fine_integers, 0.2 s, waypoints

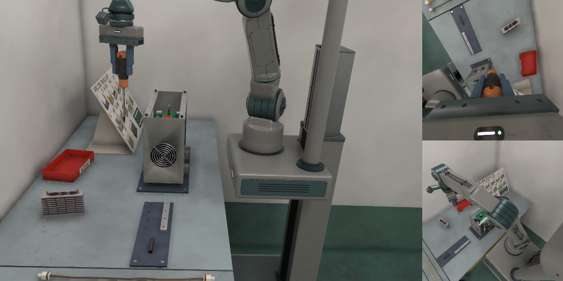R 511 173 405, 1 0 -100, 96 -28 0, 31. Base. Camera 320 1250 639, -6 -92 -38, -100 4 6
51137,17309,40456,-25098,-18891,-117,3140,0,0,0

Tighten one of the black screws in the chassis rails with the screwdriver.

49882,15634,41845,-23802,-20487,22,2195,11,1,-1
